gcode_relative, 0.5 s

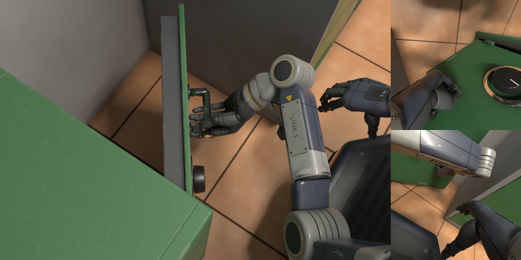R 272 -117 297, 0 0 -100, 100 0 0, 96, tips 15 -12 123, 21 106 124, 4 106 125, -13 107 122, -28 104 102. L 532 75 281, 70 71 -11, 11 5 99, 0, tips 17 -54 119, 22 -59 127, 5 -46 123, -12 -45 121, -31 -59 111. Camera 333 372 1187, 20 -30 -93, -83 -56 0

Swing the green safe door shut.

T1 G91 G1 X0.0 Y0.1 Z0.0
T2 G91 G1 X44.1 Y42.3 Z-13.6 A-1.4 B0.6 C9.1 S0.4
